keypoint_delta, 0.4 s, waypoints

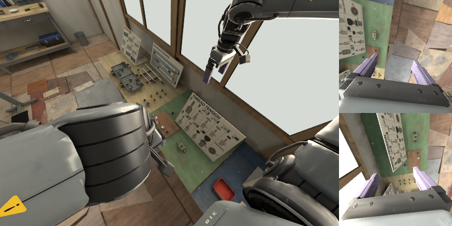R 203 357 408, 0 100 0, -80 0 -60, 94. L -70 389 79, 0 100 0, -80 0 -60, 94. Base. Camera 878, 0 86 51, 100 0 0

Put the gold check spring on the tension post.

R500500500 L500500500 B545527500
